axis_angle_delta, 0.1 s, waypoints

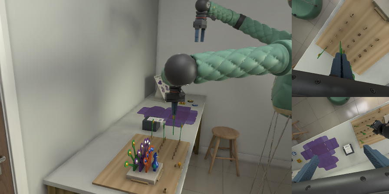R 633 -109 663, 0 0 -100, 0 100 0, 110. L 667 162 244, -2 0 -100, 79 61 -2, 2. Camera 198 1366 688, 46 -84 -26, -87 -49 3

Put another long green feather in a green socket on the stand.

right position: 0.0 0.1 0.0
left position: 2.0 5.8 2.5; rotation: 0.02 0.00 1.00 31.0; gripper: 0.0
